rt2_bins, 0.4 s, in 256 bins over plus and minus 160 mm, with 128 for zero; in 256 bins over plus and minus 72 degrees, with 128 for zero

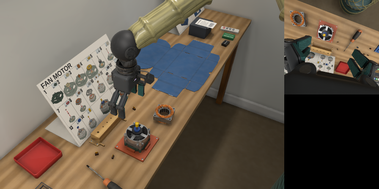R 649 -241 259, 0 0 -100, 0 100 0, 112. Camera 277 323 921, 36 -64 -68, -87 -50 0

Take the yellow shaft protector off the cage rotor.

0 127 124 118 128 128 154 113
